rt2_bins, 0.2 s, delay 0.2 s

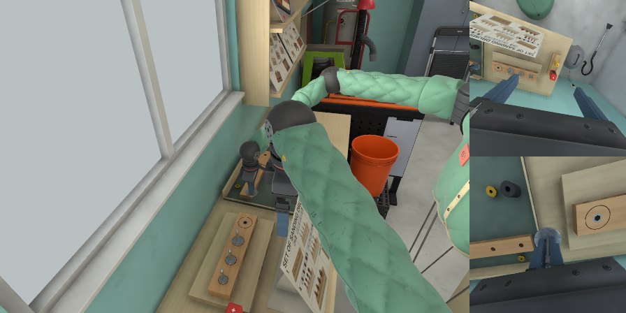R 821 -190 148, 0 0 -100, 3 100 0, 9. L 619 317 584, 0 0 -100, 0 100 0, 110. Base. Camera 581 770 1058, 25 -77 -59, -96 -26 -6

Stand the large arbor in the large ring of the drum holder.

0 128 161 129 129 128 130 254 128 128 128 128 128 128 0 128 128 128
